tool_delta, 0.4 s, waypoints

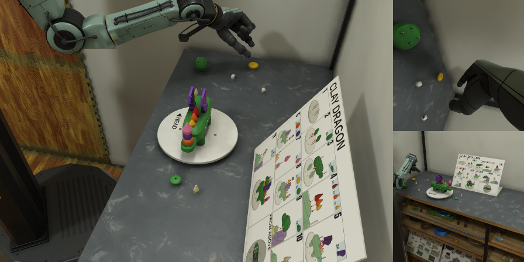R 160 600 1010, 69 69 -21, 28 2 96, 27, tips 19 24 149, 19 88 150, 8 52 89, -13 49 80. Base. Camera 715, 0 69 72, 100 1 0

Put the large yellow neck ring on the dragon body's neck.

R536563550474479481501t500500500i500500500m500500500r500500499 B500500500
